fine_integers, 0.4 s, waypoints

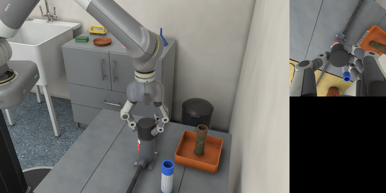R 634 -216 158, 0 0 -100, 100 9 0, 50, tips 0 -33 175, 30 26 176, 0 40 178, -30 26 176. Camera 632 -916 696, 0 85 -52, 100 0 0
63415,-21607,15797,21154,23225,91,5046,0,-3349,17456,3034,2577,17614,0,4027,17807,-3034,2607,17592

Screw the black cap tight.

63555,-21332,15861,29096,11988,-16,3634,0,-776,16562,3034,1865,17400,0,1527,17273,-3034,1798,17372
